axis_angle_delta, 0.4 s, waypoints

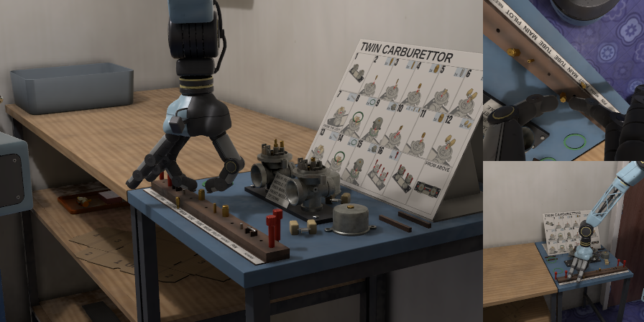R 622 197 835, 0 -1 -100, -49 87 -1, 17, tips 0 -21 158, 30 124 157, 0 19 160, -30 122 160. Base. Camera -172 -953 1232, 59 77 -24, 79 -62 -3

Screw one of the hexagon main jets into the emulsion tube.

position: 0.0 0.0 0.0; rotation: 0.31 -0.95 -0.06 0.1; gripper: 0.6; thumb: 0.0 0.6 0.0; index: 0.0 -0.1 0.1; middle: 0.0 -0.5 0.0; ring: 0.0 0.4 -0.4
base: 0.0 0.0 0.0
